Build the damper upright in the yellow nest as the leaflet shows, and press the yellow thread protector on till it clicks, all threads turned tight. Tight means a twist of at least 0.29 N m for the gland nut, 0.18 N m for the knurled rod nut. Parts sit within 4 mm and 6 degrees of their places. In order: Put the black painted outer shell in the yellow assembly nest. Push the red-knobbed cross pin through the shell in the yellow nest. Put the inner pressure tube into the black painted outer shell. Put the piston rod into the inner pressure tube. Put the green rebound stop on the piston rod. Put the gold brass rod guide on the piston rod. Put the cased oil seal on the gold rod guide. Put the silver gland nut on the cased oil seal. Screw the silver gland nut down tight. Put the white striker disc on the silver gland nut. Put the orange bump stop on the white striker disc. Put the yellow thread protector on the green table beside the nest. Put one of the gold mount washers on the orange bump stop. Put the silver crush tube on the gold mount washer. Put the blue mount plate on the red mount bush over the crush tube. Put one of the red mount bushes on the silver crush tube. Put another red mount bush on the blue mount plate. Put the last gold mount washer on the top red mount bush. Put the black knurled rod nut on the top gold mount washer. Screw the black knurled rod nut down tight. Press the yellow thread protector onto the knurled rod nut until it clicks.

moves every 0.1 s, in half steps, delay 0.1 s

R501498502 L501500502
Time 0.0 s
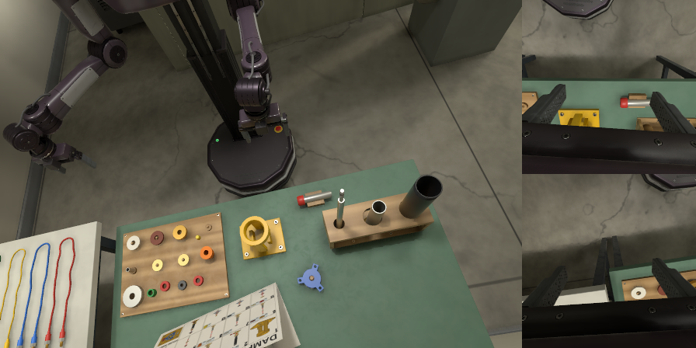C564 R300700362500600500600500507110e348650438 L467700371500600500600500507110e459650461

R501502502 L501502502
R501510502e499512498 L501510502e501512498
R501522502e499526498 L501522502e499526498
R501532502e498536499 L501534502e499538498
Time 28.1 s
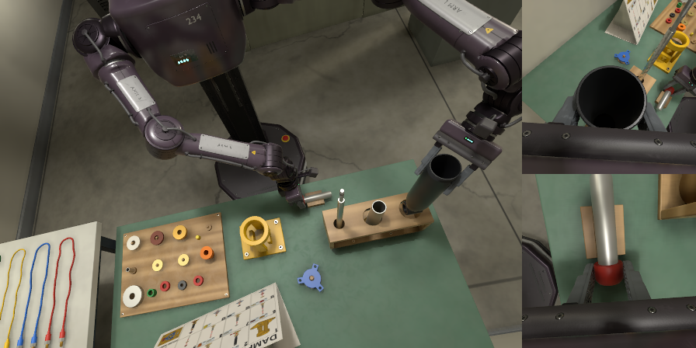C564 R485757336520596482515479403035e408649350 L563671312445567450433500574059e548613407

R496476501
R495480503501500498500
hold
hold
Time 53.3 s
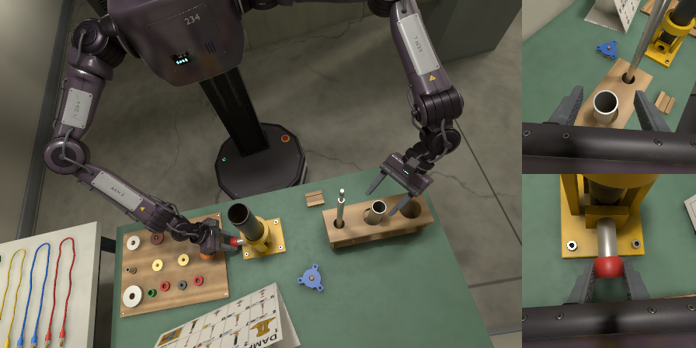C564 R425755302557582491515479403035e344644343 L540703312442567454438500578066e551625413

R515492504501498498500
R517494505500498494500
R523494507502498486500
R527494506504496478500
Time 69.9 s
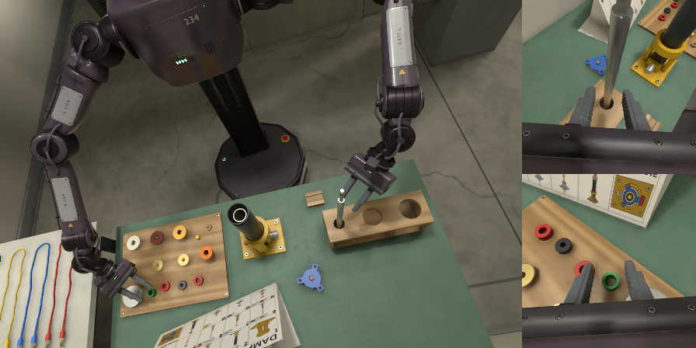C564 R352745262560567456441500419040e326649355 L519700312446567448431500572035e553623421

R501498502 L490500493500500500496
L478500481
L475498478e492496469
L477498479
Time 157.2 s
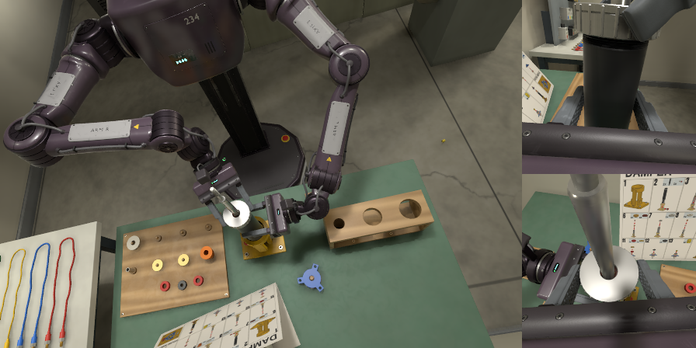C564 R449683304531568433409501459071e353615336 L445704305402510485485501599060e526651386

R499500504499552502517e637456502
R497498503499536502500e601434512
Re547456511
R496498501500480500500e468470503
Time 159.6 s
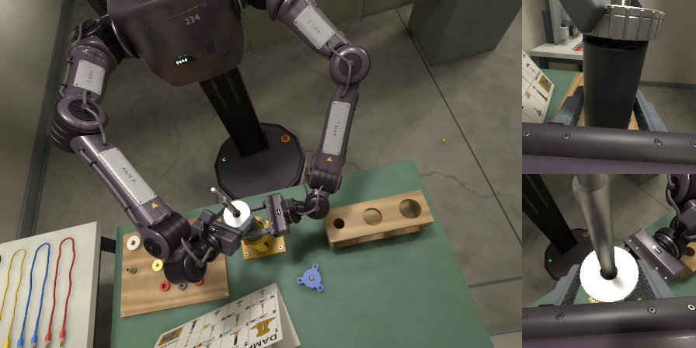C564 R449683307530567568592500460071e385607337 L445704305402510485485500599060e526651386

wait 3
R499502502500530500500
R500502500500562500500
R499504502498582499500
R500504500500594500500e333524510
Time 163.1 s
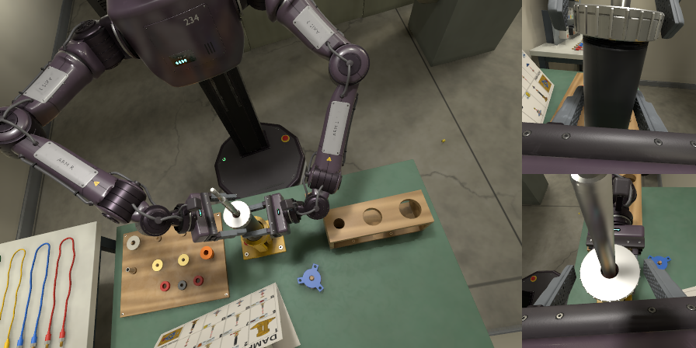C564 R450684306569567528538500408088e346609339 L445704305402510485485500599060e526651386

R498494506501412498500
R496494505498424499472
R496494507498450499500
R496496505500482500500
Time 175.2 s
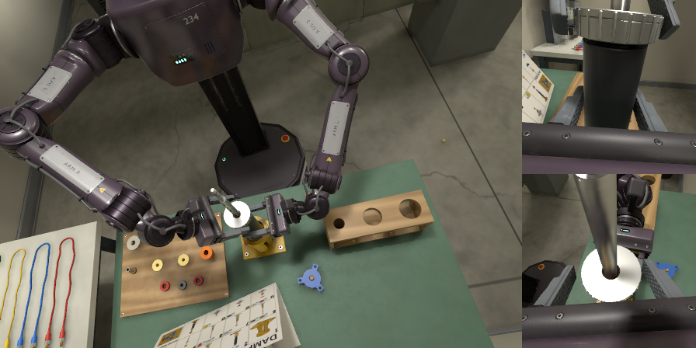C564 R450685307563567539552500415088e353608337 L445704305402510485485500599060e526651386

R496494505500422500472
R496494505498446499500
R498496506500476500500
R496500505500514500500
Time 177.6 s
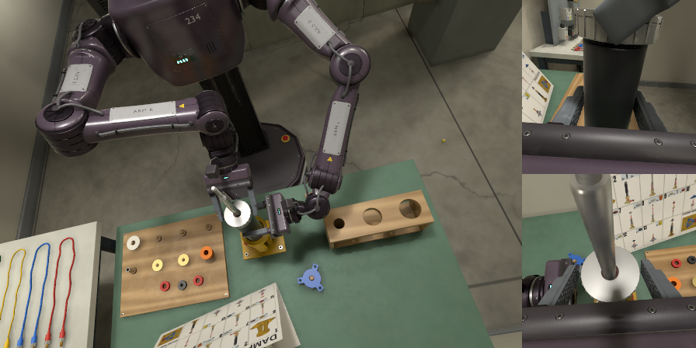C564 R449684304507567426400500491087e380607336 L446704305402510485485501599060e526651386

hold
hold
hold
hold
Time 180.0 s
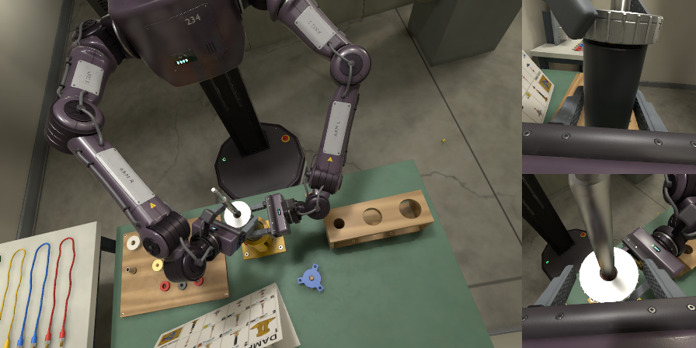C564 R450684307532567567590500457087e384607336 L446704305402510485485500599060e526651386

R499500502500564500500
R498500499500584500500
R499500498500596500500
R499500498500600500500e352538529
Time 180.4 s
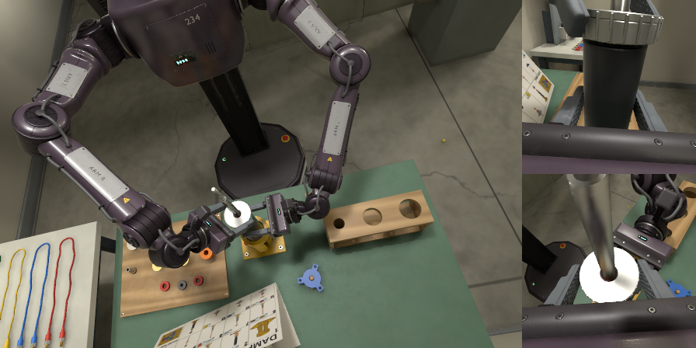C564 R450684307555567549567500425071e362606336 L446704305402510485485501599060e526651386

R497498495502602501500
R499498496502604499500
R497498497502606499500
R497498497502604499500e495506503
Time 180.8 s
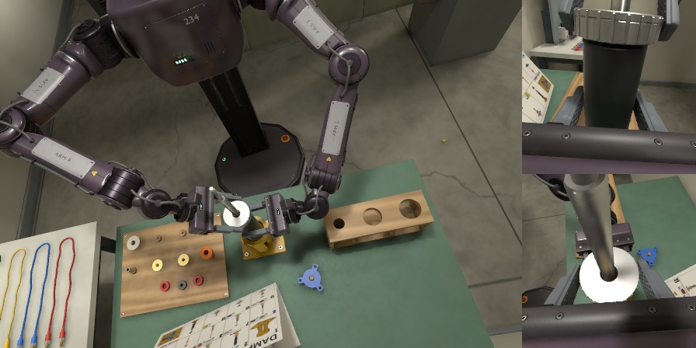C564 R450684306574567496495499400071e335613343 L445704305402511485485501599060e526651386

R496500499502604501500
R496500501502592501500e570512468
R496500501500576500500
R495500503500568500500
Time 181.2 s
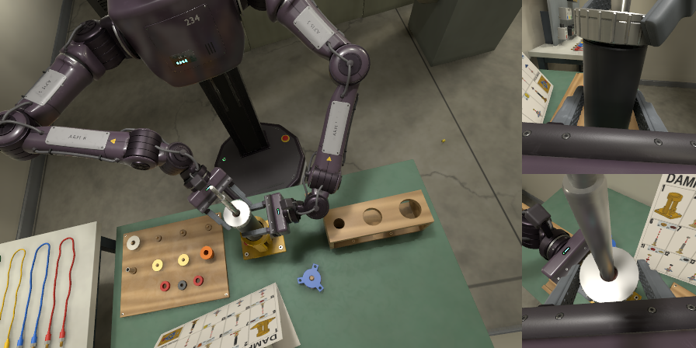C564 R450684304551568447428500431071e341615340 L445704305402510486486501599060e526651386

R495498503498564499500
R497498503498558499500e630504481
R500500506499552502517e638458498
R498498506498540501500e609432510
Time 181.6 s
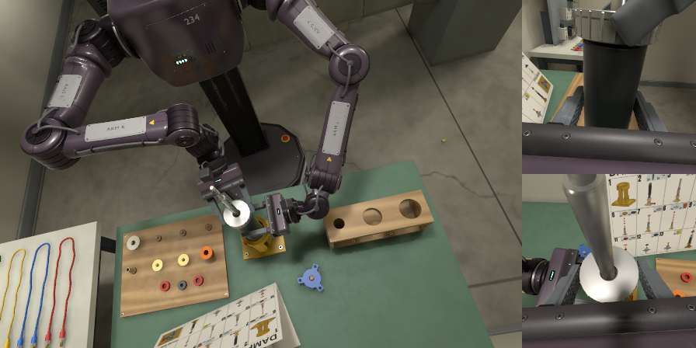C564 R449684304521567429404501472071e365617334 L445704305402510486486501599060e526651386

R495496505498522501500e563454512
R497498503499490502500e490466505
R499498502499454502500
R497500503500436500500e368484504
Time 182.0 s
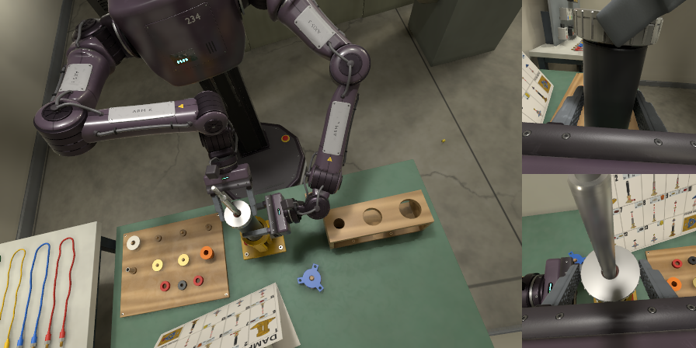C564 R449684304511567427401500485083e378606336 L446704305402510485485501599060e526651386

R497498503501430498500
R502496507501428498500
R504496507501422498500
R504496507501412498500
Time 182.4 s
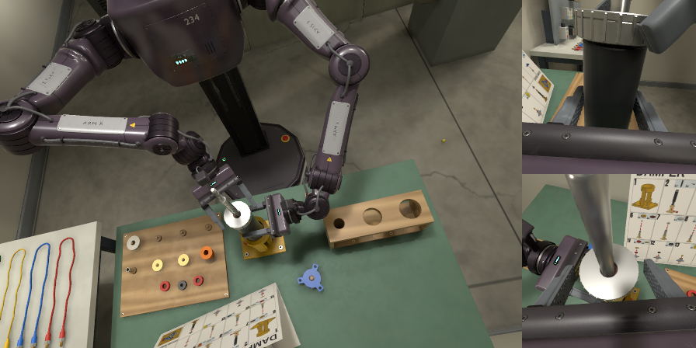C564 R449685304540568438416500445088e350603339 L445704305402510485485500599060e526651386

R503494505499404498500e431532524
R502496507499398498500e462554508
R500498506501394498500e508544488
R498500508501394498500
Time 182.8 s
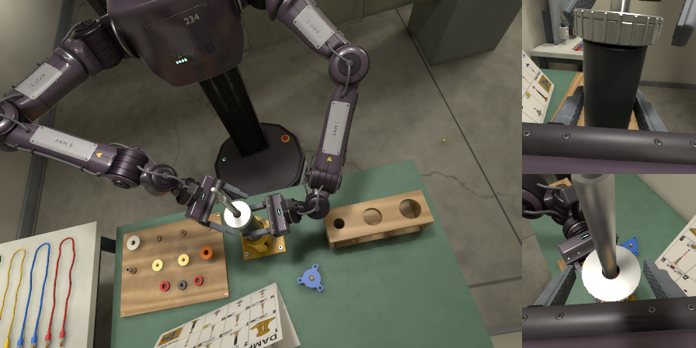C564 R450684306572568484478500402088e334610344 L445704305402510485485500599060e526651386

R499498510501396498500
R499498510502398501500
R498498508500402500500
R496496505500412500500
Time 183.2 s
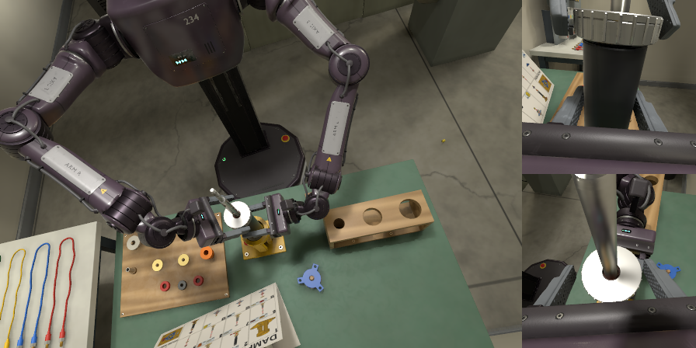C564 R450685307562567540554500416088e354608337 L445704305402511485485500599060e526651386

R496494505500424500472
R496494505500448500500
R496498505500476500500
hold
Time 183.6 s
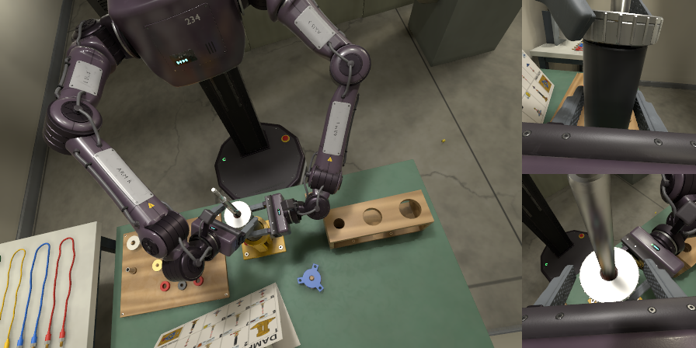C564 R450684307532567567590500457088e384607336 L446704305402510485485500599060e526651386

R495500505
hold
R497500503499500502500
hold
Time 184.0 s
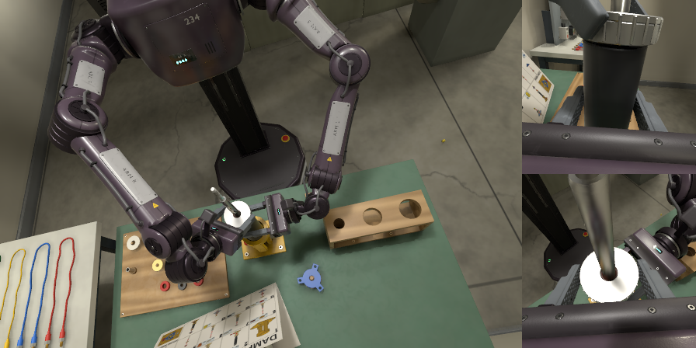C564 R449684307530567568592500460071e385607336 L445704305402510485485501599060e526651386

hold
R498500501500530500500
R499502502500562500500
R498502501500582500500
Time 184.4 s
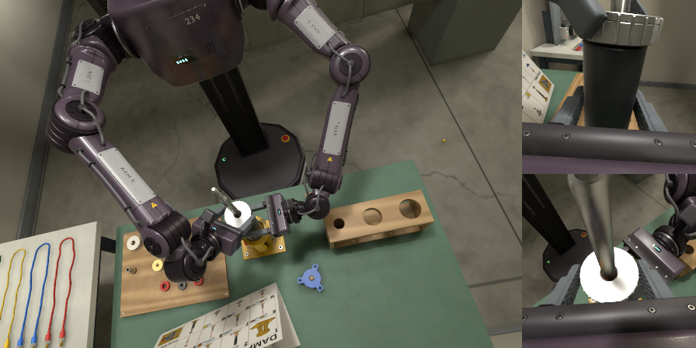C564 R450684307536567565588500452071e381606336 L446704305402510485485500599060e526651386

R500502500500594500500e335524511
R499500498500600500500
R499500498502602501500
R499498496502604499500
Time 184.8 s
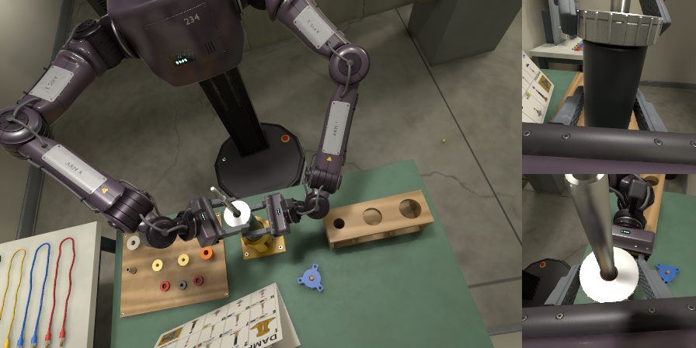C564 R450684307569567528538499407071e347609338 L445704305402510485485501599060e526651386

R497498497502604499500
R497498497502604499500e483510508
R496500499502604501500
R496500501502596501500
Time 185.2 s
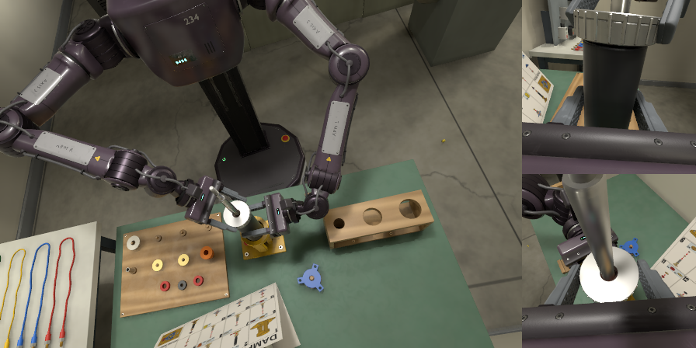C564 R450684305568567471460500408071e333615344 L445704305402511485485501599060e526651386

R496500501500580500500
R496500501500568500500
R495500503500564500500
R497500503499558502500
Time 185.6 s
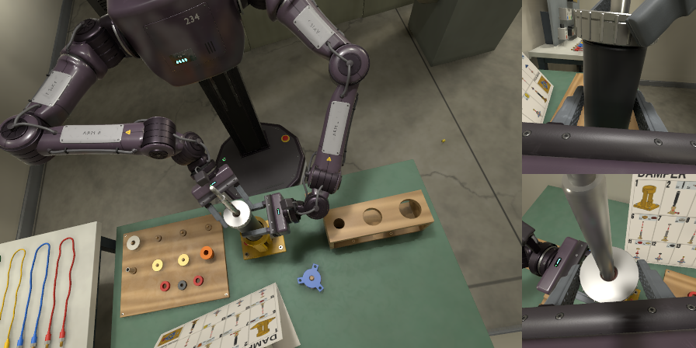C564 R449684304538567436414501449071e350615337 L445704305402510486486501599060e526651386

R500500506499552502500e635482493
R498498506499542502517e618436509
R496498505498526501500e575444513
R496498505499498502500e510464507
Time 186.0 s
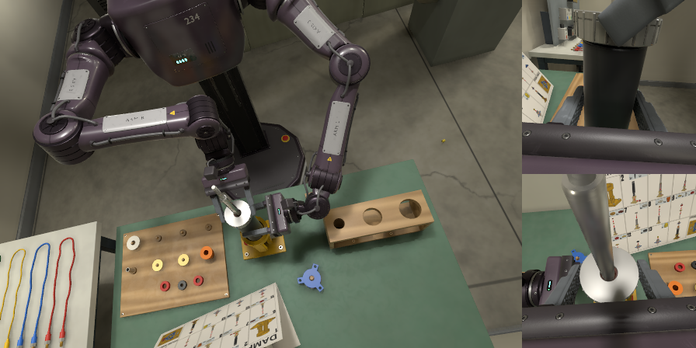C564 R449684304511567427401500486071e377610335 L446704305402510486486501599060e526651386

R498500506502462501500e434472500
R498500501500438500500
R497498503500430500500
R500494506500428500500
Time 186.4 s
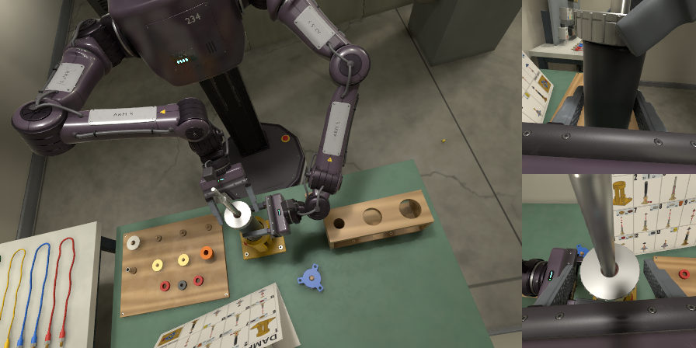C564 R449685304526567431406500465088e366604336 L446704305402510485485500599060e526651386

R504494507501424498500
R507496506501414498500
R505494505499404498500e426526527
R502494507499398498500e452548513
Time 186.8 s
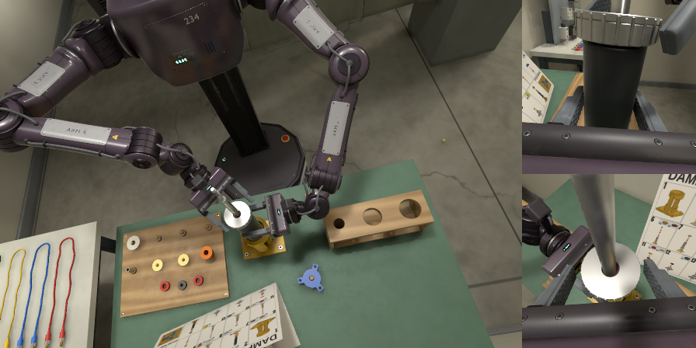C564 R450685305559568456440500420088e340605342 L445704305402510485485501599060e526651386

R500496506501396496500e498542493
R500498508502394499500
R500498508501394498500
R500498508501396498500
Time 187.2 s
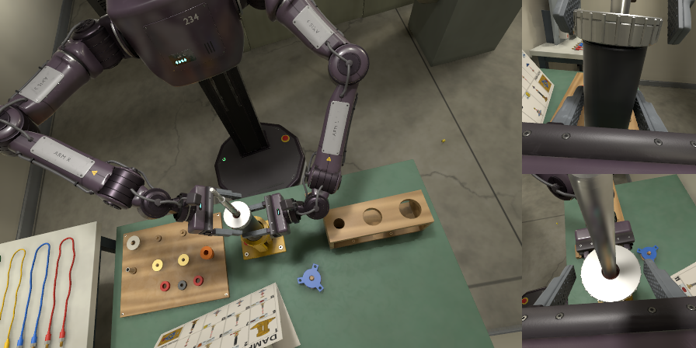C564 R450685306574567503504500400088e339610341 L445704305402511485485500599060e526651386

R497498510500398500500
R496494507500406500500
R496492505500420500472
R498494506499446502500
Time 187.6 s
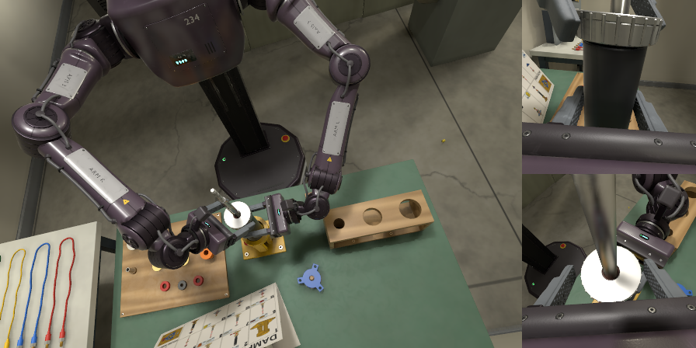C564 R449685307546567558578500438088e371605335 L446704305402510485485500599060e526651386

R496496505499474502500
R495498505500508500500
R497502503500538500500
R498500499500562500500
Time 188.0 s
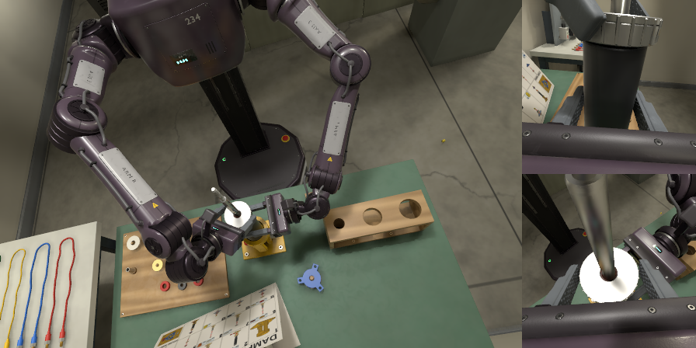C564 R450684308532567567590501456072e383606336 L446704305402510485485500599060e526651386

R498502499500578500500
R498502499500586500500
R499500498500586500500
R497498497502578499500e399530527
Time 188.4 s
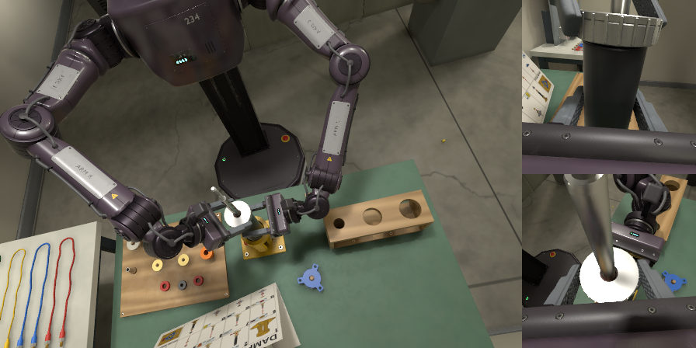C564 R450684307562567540554500416072e354608337 L445704305402510485485501599060e526651386

R498498499502564499500
R498498501502542501500
hold
R497498503502504501500
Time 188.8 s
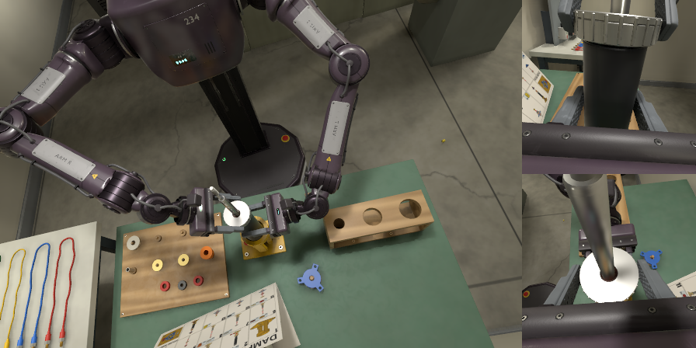C564 R450684306574567507510499400072e337612342 L445704305402510485485501599060e526651386

hold
hold
R497498503502508501500
R497498503502518501500
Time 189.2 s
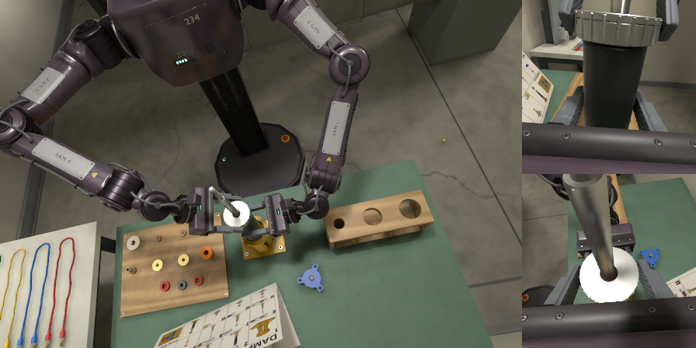C564 R450684306574567506508500400072e337612342 L445704305402510485485501599060e526651386

R497498503500526500500
R497498503500532500500
R498498501501536498500
R498498501501536498500
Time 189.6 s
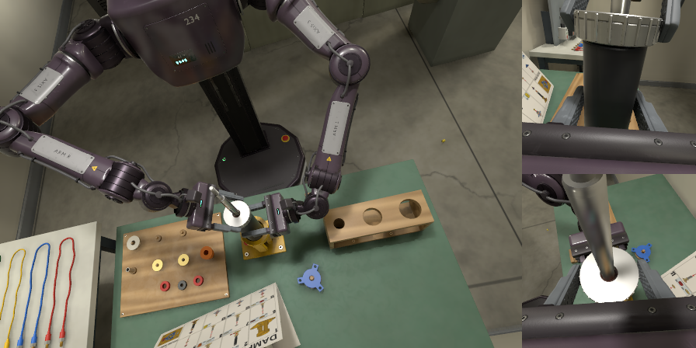C564 R450684306574567492490500401072e334614344 L445704305402510485485501599060e526651386

R497498503502536501500
R497498503502538501500
R497498503500538500500
R497498503500536500500
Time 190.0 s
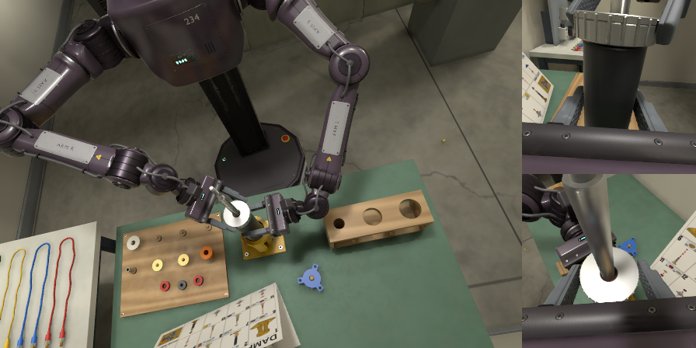C564 R450684305569567472463500407072e332615344 L445704305402510485485501599060e526651386

R497498503502528501500e520494489
R497498503502520501500
R499498502500500500500 L499498502500500500500
hold
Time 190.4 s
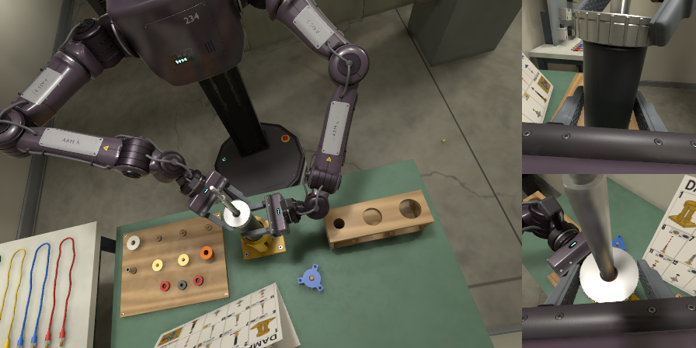C564 R450684305562567459445500417072e335614343 L445704305402510486486501599060e526651386

R497498503
hold
hold
hold
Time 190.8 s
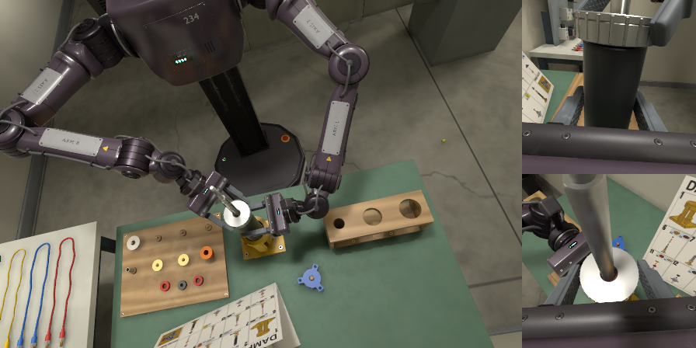C564 R450684305563567460447500415072e334614343 L445704305402510485485501599060e526651386

R499498502500502500500
R498498501500506500500
R498498501500512500500
R498498501500516500500
R498498501500514500500
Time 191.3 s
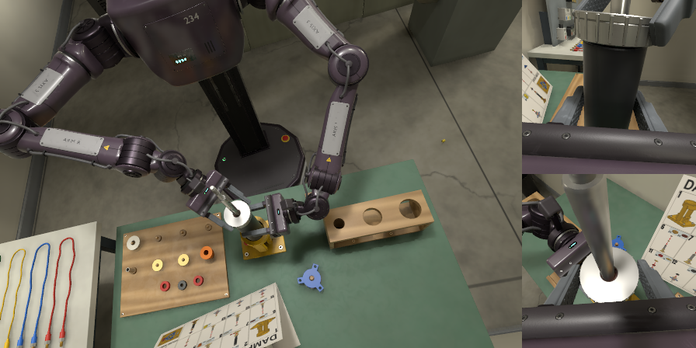C564 R450684305561567458444500417072e335614343 L445704305401510486486501599060e525651386

R498498501500512500500
hold
hold
hold
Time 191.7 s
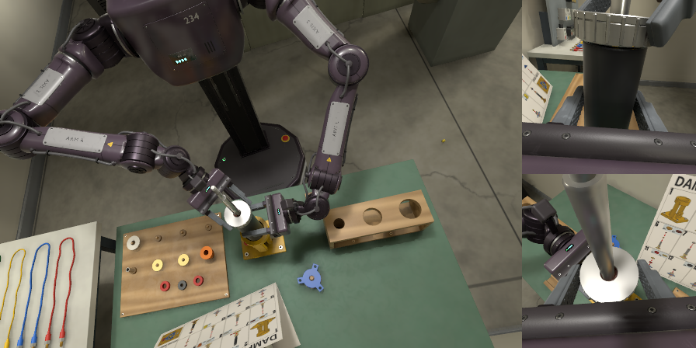C564 R450684305558567454439499421072e337614342 L445704305401510486486501599060e525651386

R498498501501504498514
hold
hold
R498498501500502500500
hold
